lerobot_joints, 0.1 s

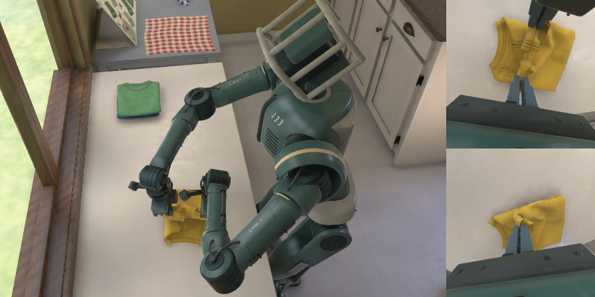R joints 76 -12 -92 55 -98 94 72, 438 94 844, -13 -16 -98, -4 -99 17, 3. L joints 69 45 -96 133 52 -76 91, 326 101 844, 21 -16 -96, -4 -99 16, 6. Torso joints 388. Base. Camera 264 977 2053, 0 -69 -72, -100 0 0
{"right_j1.pos": 75.8, "right_j2.pos": -12.5, "right_j3.pos": -92.3, "right_j4.pos": 55.3, "right_j5.pos": -98.3, "right_j6.pos": 94.1, "right_j7.pos": 71.5, "right_grip.pos": 3, "left_j1.pos": 68.9, "left_j2.pos": 44.9, "left_j3.pos": -96.3, "left_j4.pos": 133.5, "left_j5.pos": 52.1, "left_j6.pos": -76.1, "left_j7.pos": 91.2, "left_grip.pos": 6, "t1.pos": 388.1, "forward.pos": 0.0, "left.pos": 0.0, "turn_left.pos": 0.0}

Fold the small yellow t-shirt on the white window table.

{"right_j1.pos": 74.3, "right_j2.pos": -14.5, "right_j3.pos": -93.5, "right_j4.pos": 51.7, "right_j5.pos": -99.3, "right_j6.pos": 92.5, "right_j7.pos": 70.4, "right_grip.pos": 0, "left_j1.pos": 67.1, "left_j2.pos": 46.3, "left_j3.pos": -97.3, "left_j4.pos": 132.3, "left_j5.pos": 49.8, "left_j6.pos": -73.5, "left_j7.pos": 89.9, "left_grip.pos": 5, "t1.pos": 388.2, "forward.pos": 0.0, "left.pos": 0.0, "turn_left.pos": 0.0}
